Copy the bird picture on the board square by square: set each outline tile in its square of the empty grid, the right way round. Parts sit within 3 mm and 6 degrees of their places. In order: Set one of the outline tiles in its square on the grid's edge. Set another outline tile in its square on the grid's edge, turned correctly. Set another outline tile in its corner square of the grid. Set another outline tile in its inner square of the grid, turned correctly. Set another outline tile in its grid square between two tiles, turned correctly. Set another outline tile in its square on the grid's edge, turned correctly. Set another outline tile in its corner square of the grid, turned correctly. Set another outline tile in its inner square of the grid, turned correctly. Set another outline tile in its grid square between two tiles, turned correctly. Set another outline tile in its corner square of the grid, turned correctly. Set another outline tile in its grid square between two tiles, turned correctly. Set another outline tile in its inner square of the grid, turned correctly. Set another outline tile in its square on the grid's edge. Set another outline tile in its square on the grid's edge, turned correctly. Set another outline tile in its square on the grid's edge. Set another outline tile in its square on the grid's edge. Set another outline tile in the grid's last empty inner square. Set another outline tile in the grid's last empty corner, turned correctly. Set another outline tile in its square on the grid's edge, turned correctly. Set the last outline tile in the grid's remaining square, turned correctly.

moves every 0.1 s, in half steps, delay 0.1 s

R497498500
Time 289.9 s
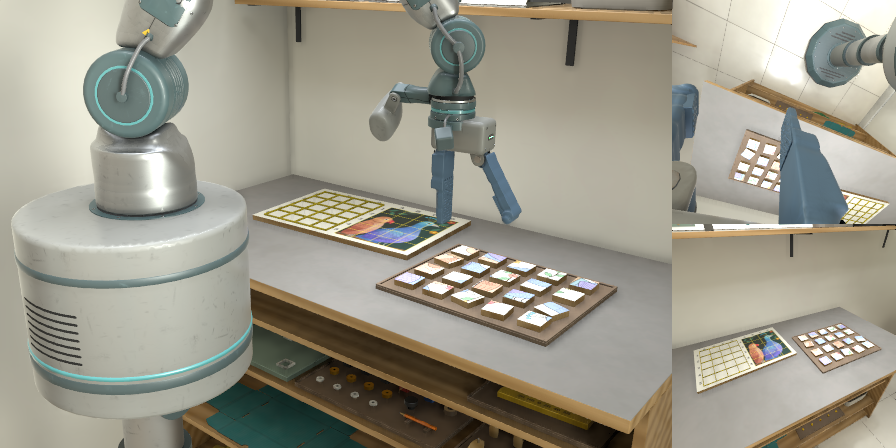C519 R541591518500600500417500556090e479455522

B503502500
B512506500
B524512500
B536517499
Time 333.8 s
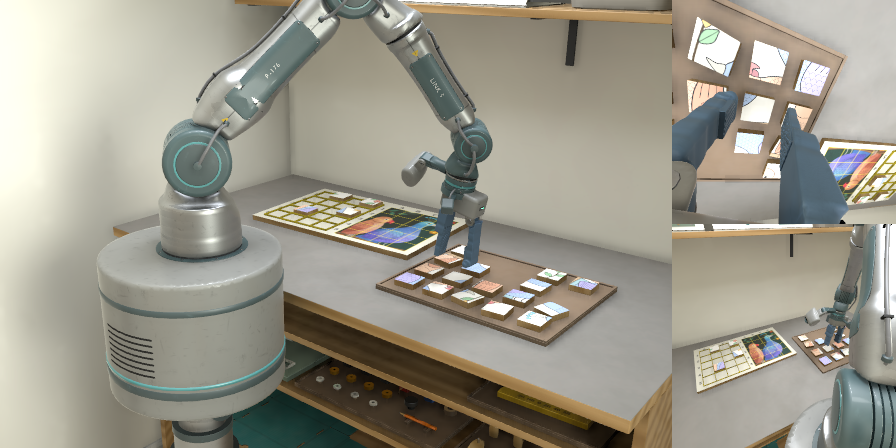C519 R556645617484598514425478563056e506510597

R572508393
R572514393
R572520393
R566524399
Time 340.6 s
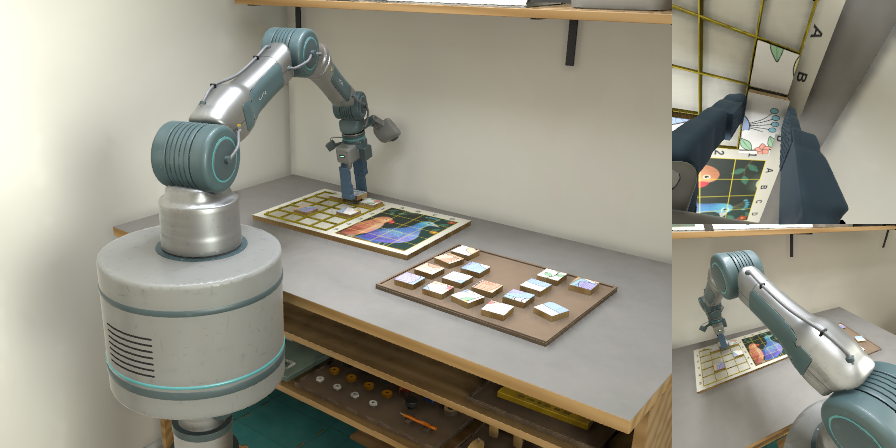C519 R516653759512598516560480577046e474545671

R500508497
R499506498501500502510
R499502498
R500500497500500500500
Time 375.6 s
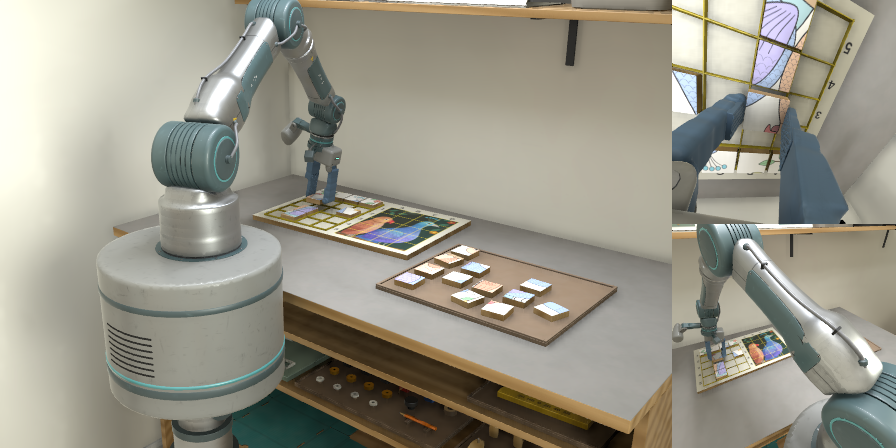C519 R482651745483598513423479561046e466530666

R498516501497500500500
R498518501
R497514500
R499510498
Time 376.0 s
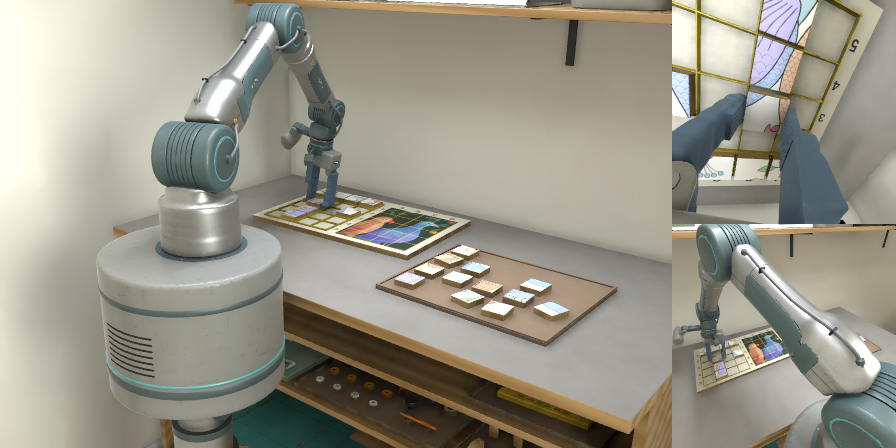C519 R482655746483598511423480561046e466532668

R500506497502500499510
R500502497502500499509
hold
hold
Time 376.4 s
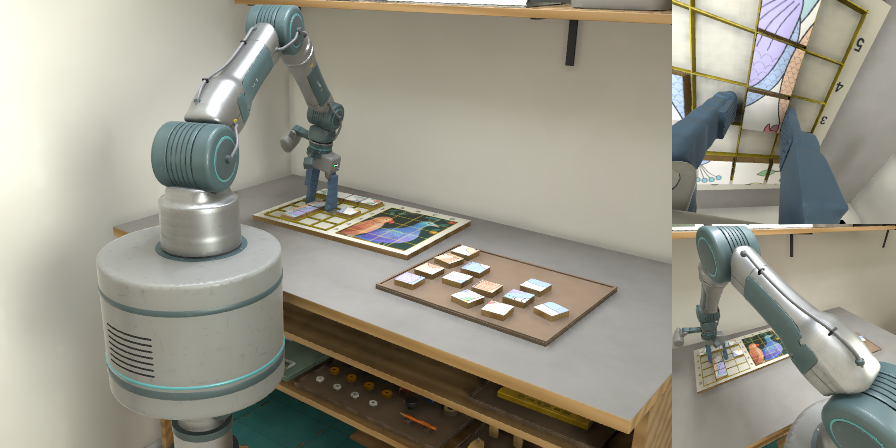C519 R482656746484598512423480561056e466533668

R500494497
R500484497
R502472496
R511460485
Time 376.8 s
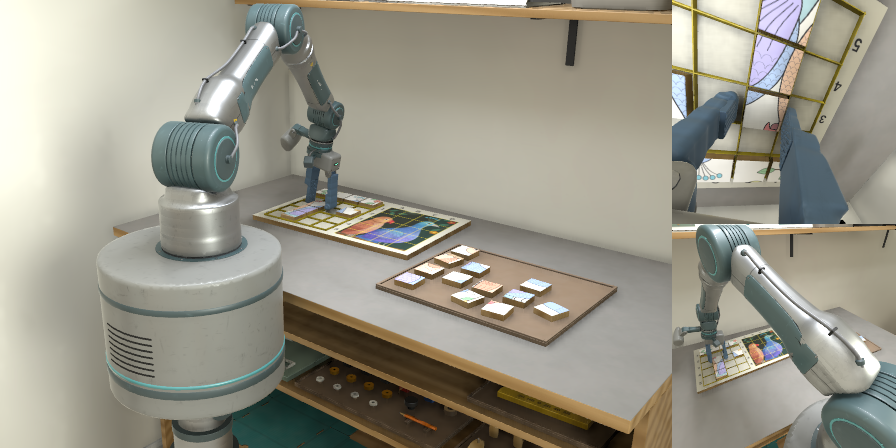C519 R482655746484598512423480561055e466533668

R523456469
R542460446
R557470425
R570478409
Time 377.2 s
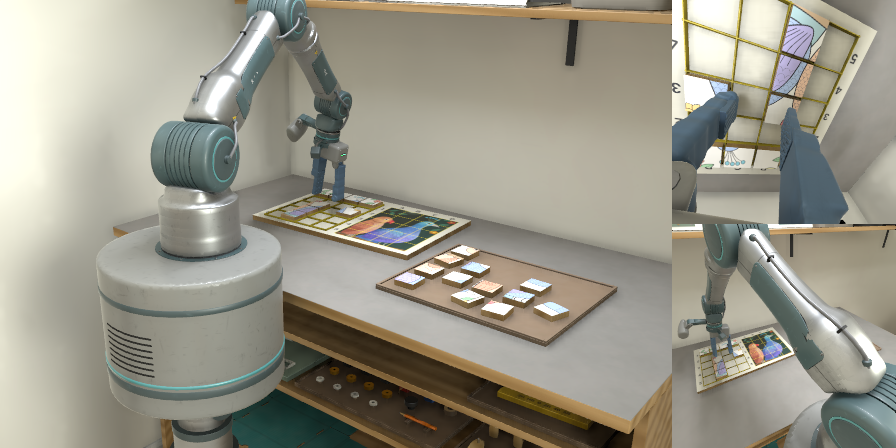C519 R488647738484598512423480561055e468525662

R576486400
R581492396
R579496397498502501500
R579498397
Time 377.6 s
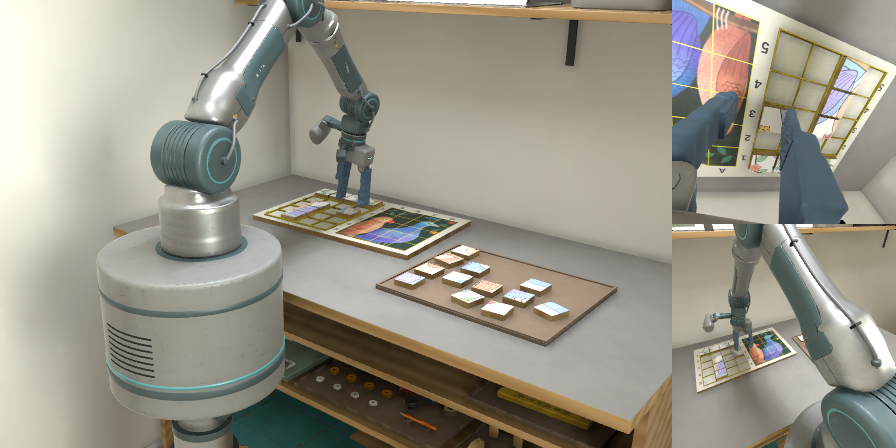C519 R505644717483598513423479561055e477517651

R579498397
R579498397
R578498399
R578498399499500498500
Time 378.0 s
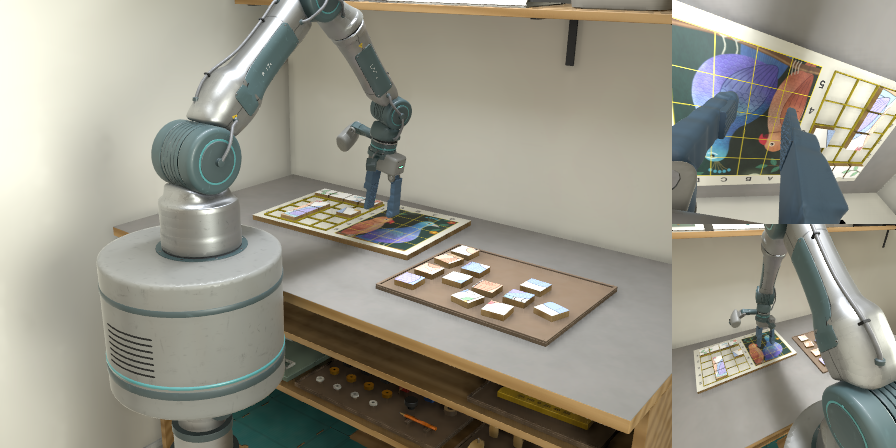C519 R522645696483598513424479561055e486514640

R579498397499502498500
R579498397
R578498399
R576502400
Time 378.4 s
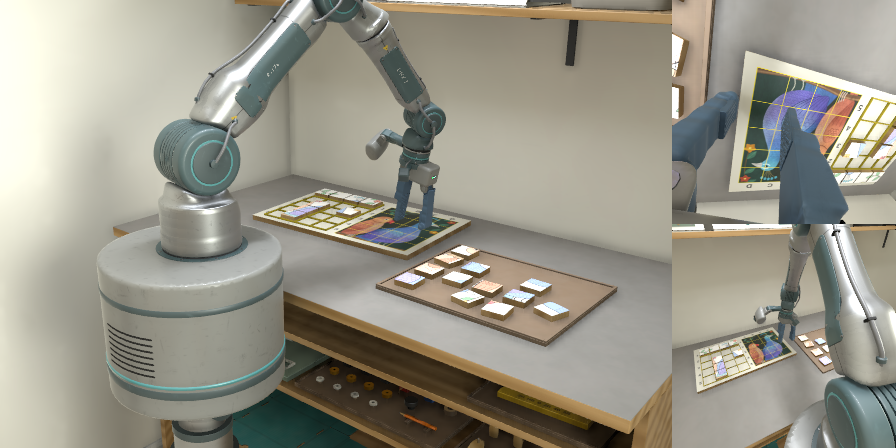C519 R540645674483598513424478562055e495513629

R578508399
R578516399499502498500
R575520401
R570522409
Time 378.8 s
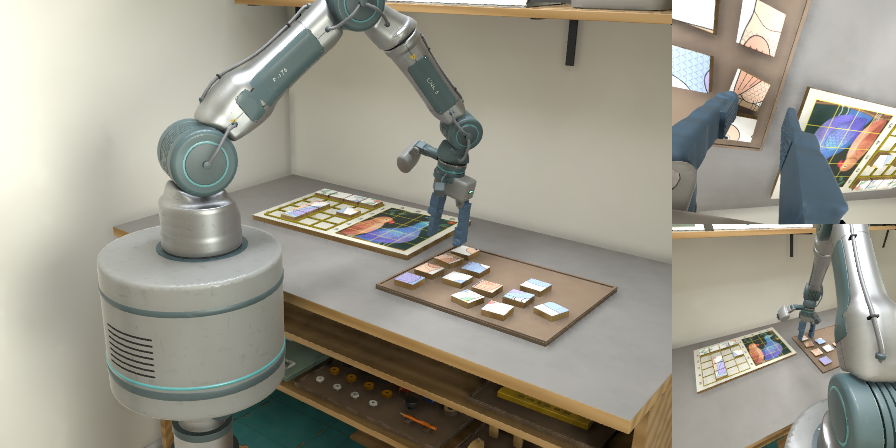C519 R557647652483598514425478562055e505516618

R563522419
R545518439
R528512460
R512504482
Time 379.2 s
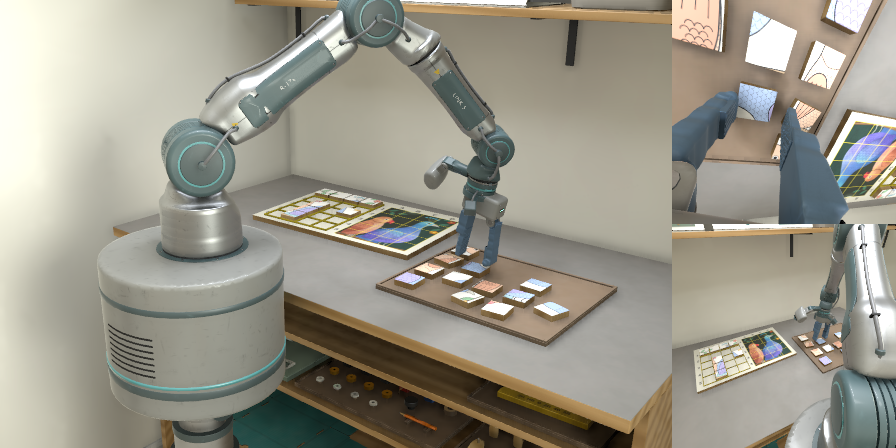C519 R569652637483598514425478562055e514522609

hold
R497496500500500500500
hold
hold
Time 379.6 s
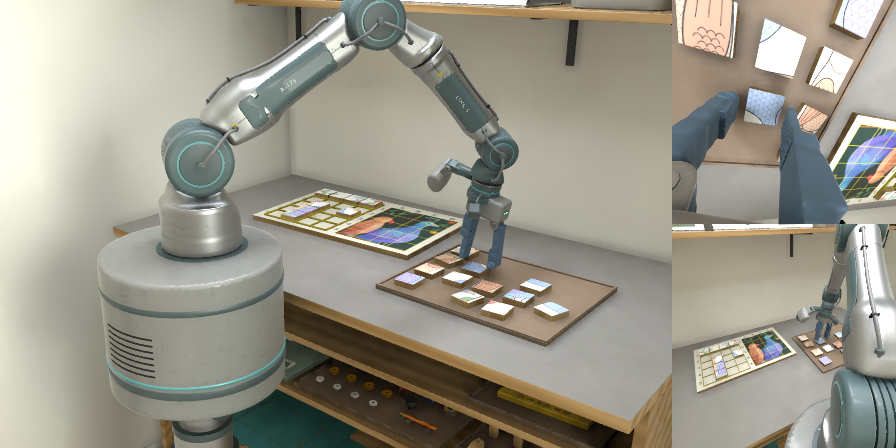C519 R570652636483598513425478562055e515523608

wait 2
R496498501
R494498502
R494496502
hold
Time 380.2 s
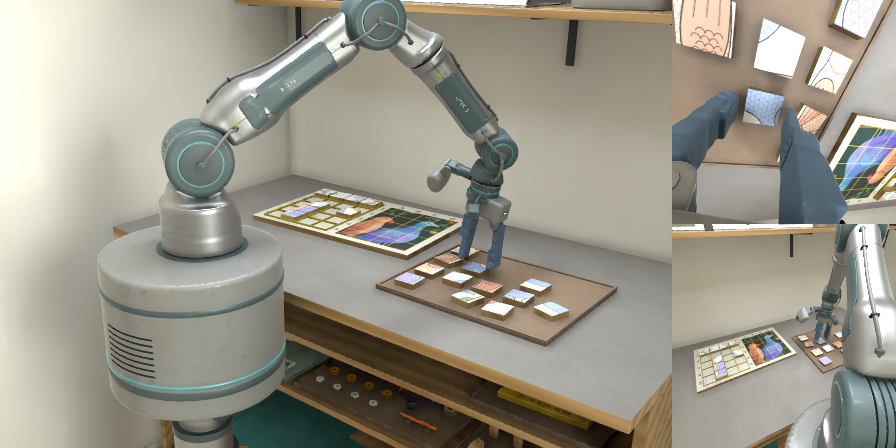C519 R570653636483598513425478562055e515523608

hold
hold
R498508501
R498518504499500498500
R497522502
